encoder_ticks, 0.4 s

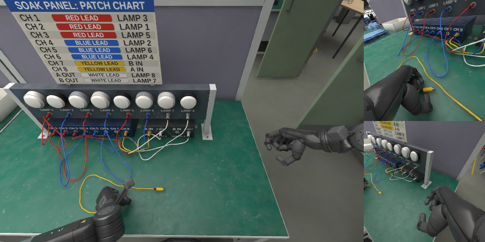R joints 55 90 -70 120 107 -38 10, 348 -280 1028, -20 46 -86, 95 31 -6, 13, tips 17 27 106, 17 67 108, 6 44 74, -10 40 66, -21 39 59. L joints 6 48 -62 123 -17 -89 138, 303 234 809, 35 -20 -91, -49 -87 0, 17, tips 17 -23 107, 17 -67 108, 6 -43 74, -10 -40 65, -21 -38 58. Torso joints 392. Base. Head 0 47. Camera 69 -1 1484, 68 0 -73, 0 -100 0
2671,3068,1249,3416,3261,1616,2166,13,17,27,106,17,67,108,6,44,74,-10,40,66,-21,39,59,2114,2597,1337,3448,1859,1033,3623,17,17,-23,107,17,-67,108,6,-43,74,-10,-40,65,-21,-38,58,392,0,0,2048,2048,2583

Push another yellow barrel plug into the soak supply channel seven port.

2671,3067,1248,3416,3261,1617,2165,13,17,27,106,17,67,108,6,44,73,-10,40,65,-21,39,59,2130,2587,1341,3555,1870,919,3581,14,17,-27,106,17,-67,108,6,-44,74,-10,-40,66,-21,-39,59,393,0,0,2048,2048,2582
